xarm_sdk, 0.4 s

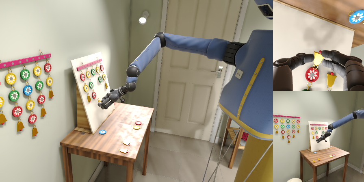R 907 -381 175, 76 -24 -60, 15 97 -20, 20, tips 0 -23 159, 15 17 160, -15 22 161. Base. Camera 771 805 720, -9 -93 -35, -100 7 6
arm.set_servo_cartesian([907.4, -380.8, 174.6, -161.7, 50.6, -174.2])
arm.set_gripper_position(110)
arm.move_thumb(0.0, -22.9, 159.2)
arm.move_index(15.2, 16.8, 159.5)
arm.move_middle(-15.2, 21.9, 160.6)
base.move(0.0, 0.0, 0.0)

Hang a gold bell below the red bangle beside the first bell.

arm.set_servo_cartesian([921.1, -384.2, 171.1, -161.0, 50.4, -173.7])
arm.set_gripper_position(28)
arm.move_thumb(0.0, -14.9, 154.4)
arm.move_index(15.2, 12.7, 157.5)
arm.move_middle(-15.2, 12.8, 156.5)
base.move(0.0, 0.1, 0.0)
